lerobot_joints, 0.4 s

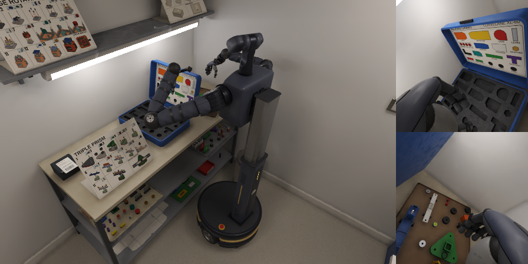R joints 55 63 -48 114 -123 75 -142, 543 -291 288, 0 0 -100, 99 10 0, 54, tips 15 12 124, 21 81 125, 4 81 125, -12 82 122, -28 84 109. L joints 58 54 -31 134 69 -100 41, 437 201 385, 0 0 -100, -94 34 0, 21, tips 15 -29 125, 24 -65 125, 7 -65 125, -10 -41 66, -21 -39 60. Torso joints 842. Base. Camera -641 1065 1192, 54 -55 -64, -71 -71 2
{"right_j1.pos": 54.8, "right_j2.pos": 62.7, "right_j3.pos": -48.4, "right_j4.pos": 114.0, "right_j5.pos": -123.2, "right_j6.pos": 75.2, "right_j7.pos": -141.8, "right_grip.pos": 56, "right_thumb_x.pos": 15.1, "right_thumb_y.pos": 12.2, "right_thumb_z.pos": 124.1, "right_index_x.pos": 21.0, "right_index_y.pos": 81.3, "right_index_z.pos": 125.5, "right_middle_x.pos": 4.0, "right_middle_y.pos": 81.2, "right_middle_z.pos": 124.9, "right_ring_x.pos": -12.4, "right_ring_y.pos": 81.9, "right_ring_z.pos": 121.7, "right_little_x.pos": -27.7, "right_little_y.pos": 83.9, "right_little_z.pos": 109.4, "left_j1.pos": 57.7, "left_j2.pos": 53.5, "left_j3.pos": -31.0, "left_j4.pos": 133.6, "left_j5.pos": 69.2, "left_j6.pos": -100.1, "left_j7.pos": 41.0, "left_grip.pos": 22, "left_thumb_x.pos": 14.7, "left_thumb_y.pos": -28.9, "left_thumb_z.pos": 124.7, "left_index_x.pos": 23.9, "left_index_y.pos": -65.2, "left_index_z.pos": 125.5, "left_middle_x.pos": 6.8, "left_middle_y.pos": -65.5, "left_middle_z.pos": 125.0, "left_ring_x.pos": -9.8, "left_ring_y.pos": -40.7, "left_ring_z.pos": 65.7, "left_little_x.pos": -21.1, "left_little_y.pos": -39.3, "left_little_z.pos": 59.5, "t1.pos": 842.1, "forward.pos": 0.0, "left.pos": 0.0, "turn_left.pos": 0.0}

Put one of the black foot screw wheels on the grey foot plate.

{"right_j1.pos": 54.7, "right_j2.pos": 62.9, "right_j3.pos": -48.4, "right_j4.pos": 114.0, "right_j5.pos": -123.0, "right_j6.pos": 75.1, "right_j7.pos": -141.8, "right_grip.pos": 57, "right_thumb_x.pos": 15.2, "right_thumb_y.pos": 11.9, "right_thumb_z.pos": 124.1, "right_index_x.pos": 21.0, "right_index_y.pos": 81.6, "right_index_z.pos": 125.5, "right_middle_x.pos": 4.1, "right_middle_y.pos": 81.0, "right_middle_z.pos": 124.8, "right_ring_x.pos": -12.4, "right_ring_y.pos": 81.7, "right_ring_z.pos": 121.7, "right_little_x.pos": -27.9, "right_little_y.pos": 84.8, "right_little_z.pos": 109.2, "left_j1.pos": 57.9, "left_j2.pos": 53.4, "left_j3.pos": -31.1, "left_j4.pos": 133.8, "left_j5.pos": 69.3, "left_j6.pos": -100.3, "left_j7.pos": 41.3, "left_grip.pos": 22, "left_thumb_x.pos": 14.6, "left_thumb_y.pos": -28.4, "left_thumb_z.pos": 124.9, "left_index_x.pos": 24.1, "left_index_y.pos": -65.6, "left_index_z.pos": 125.8, "left_middle_x.pos": 6.8, "left_middle_y.pos": -65.3, "left_middle_z.pos": 124.9, "left_ring_x.pos": -9.8, "left_ring_y.pos": -40.7, "left_ring_z.pos": 65.7, "left_little_x.pos": -21.7, "left_little_y.pos": -39.4, "left_little_z.pos": 59.0, "t1.pos": 842.1, "forward.pos": 0.2, "left.pos": 0.0, "turn_left.pos": 6.0}
